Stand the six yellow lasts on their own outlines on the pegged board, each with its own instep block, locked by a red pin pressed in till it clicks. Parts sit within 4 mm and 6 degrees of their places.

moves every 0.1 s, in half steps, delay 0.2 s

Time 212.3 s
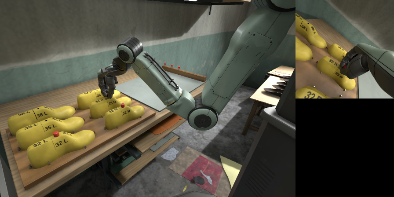C529 R453581414493599509431489571004t519544648i531565650m508570649r487551568e547580375

R498464504t500499500i500501500m500501500
R485466520t500498500i500503500m500502500
R473484531t500493500i500509500m500506500r500499503
R477506526t500491500i500511500m500508500r500498507
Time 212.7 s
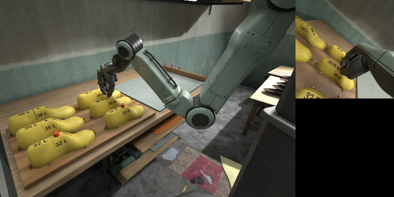C529 R452576414493599509431489571007t520543648i531567650m508572650r487551568e542579377

R490522510t500493500m500505500r500497508
R502524499r500498507
R506528495r500499505
R503524498t499495502r500500503
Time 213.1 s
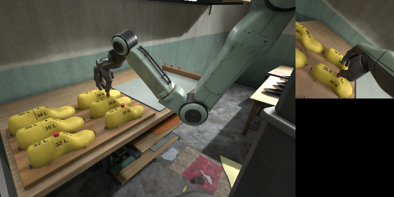C529 R449577419494599508431490571022t520537647i531578650m508579650r487548575e541578378

Rt499493502
Rr500500501
Rt499491502
R503512500t499489503i500501500m500501500
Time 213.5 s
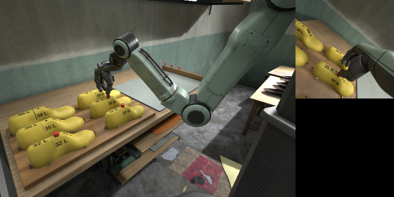C529 R449578418493599508431489571022t520538647i531578650m508579650r487548579e542578378

R503496500t499488503
R508480507t499488502
R529476533503504500500
R551480562501508502500t500503499
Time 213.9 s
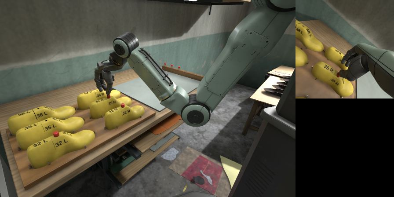C529 R449577418494599508431490571031t519529650i531579650m508580650r487548579e541578378

R565492576500512500500t500506499
R567496582500512500500
R567500582500512500500
R567502582502512499500
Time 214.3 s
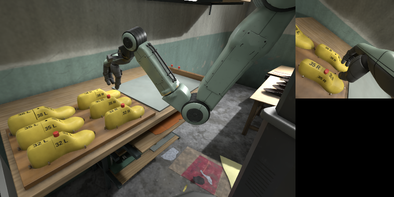C529 R461574432494599509436489576030t519531649i531579650m508580650r487548579e546579383

R567500582503512500500
R569498581503514500500
R569500581502514499500
R567500582502512499500
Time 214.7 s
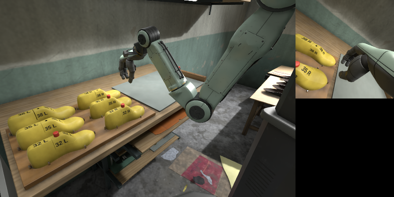C529 R475574450494599510442488581029t519532649i531579650m508580650r487548580e551580387

R567500582502512499500
R567500582503512500500
R567500582501512502500
R568500584500514500500
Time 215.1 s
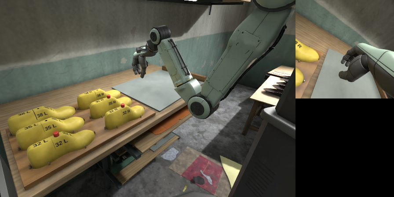C529 R491574469495599511450488586029t519532649i531579650m508580650r487548580e555579393

R567500582502514499500
R567500582503512500500
R567498582503512500500
R569500581502512499500
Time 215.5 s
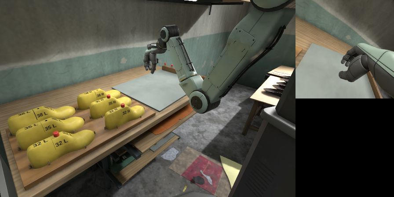C529 R506574487496599511459488590029t519532649i531579650m508580650r487548580e558578401

R569500581503512500500
R566500581503514500500
R566498581503514500500
R567500582502512499500
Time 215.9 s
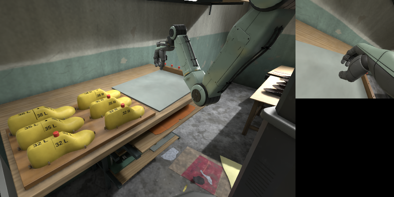C529 R521574505496599512467487594029t519532649i531579650m508580650r487548580e562575410

R567500582502512499500
R567500582503512500500
R567500582503512500500
R567500582503514500500
